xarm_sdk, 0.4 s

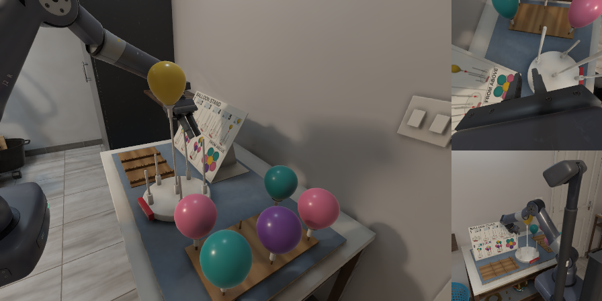R 609 78 1059, 21 -59 -78, -89 -45 10, 24. Base. Camera 322 -548 1340, 50 74 -45, 84 -54 5
arm.set_servo_cartesian([609.0, 78.0, 1059.1, 172.8, -38.0, -58.6])
arm.set_gripper_position(187)
base.move(0.0, 0.0, 0.0)

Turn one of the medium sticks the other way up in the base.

arm.set_servo_cartesian([607.5, 81.4, 1057.3, 172.5, -38.0, -58.6])
arm.set_gripper_position(200)
base.move(0.0, -0.1, 0.0)
